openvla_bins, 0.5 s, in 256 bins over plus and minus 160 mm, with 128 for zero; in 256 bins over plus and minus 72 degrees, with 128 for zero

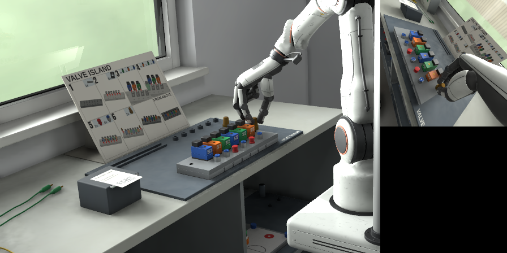R 202 -27 1998, 4 95 31, -100 3 2, 8, tips 21 49 177, 34 76 178, 8 80 178, -14 61 79, -31 59 72. Base. Camera 656, -8 -95 -29

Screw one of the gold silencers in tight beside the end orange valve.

127 130 128 130 179 145 0 129 131 127 128 127 127 128 126 127 128 128 128 128 128 128 128 128 128
